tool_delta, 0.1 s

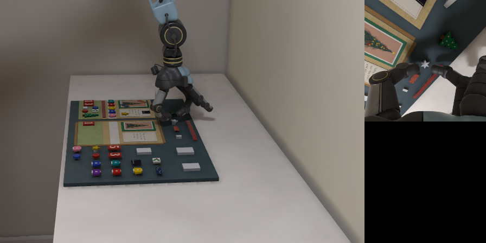R -8 656 1823, 4 100 4, 78 -6 62, 24, tips 0 -25 158, 30 125 157, 0 23 160, -30 122 159. Camera 1542, 1 34 94, 100 -3 0

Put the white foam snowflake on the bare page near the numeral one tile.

R500499508500500500499t500500500i500500500m500500500r500503497
